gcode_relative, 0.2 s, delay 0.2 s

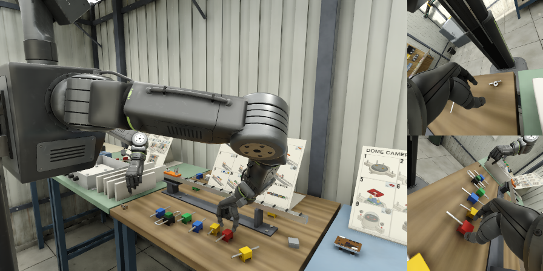R 433 -267 46, 0 0 -100, 0 100 0, 20, tips 13 17 105, 13 62 105, 6 36 62, -8 34 55, -18 33 50. L 363 155 77, 1 -1 -100, 78 62 0, 20, tips 12 -17 104, 13 -62 106, 6 -36 62, -8 -34 55, -18 -33 50. Base. Camera -132 -663 454, 74 65 -17, 66 -75 -1

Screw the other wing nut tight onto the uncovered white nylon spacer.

T1 G91 G1 X0.0 Y0.0 Z0.0 A0.0 B0.0 C0.0 S19.8
T2 G91 G1 X-9.1 Y3.4 Z-14.3 A-0.3 B-0.1 C-6.2 S19.5
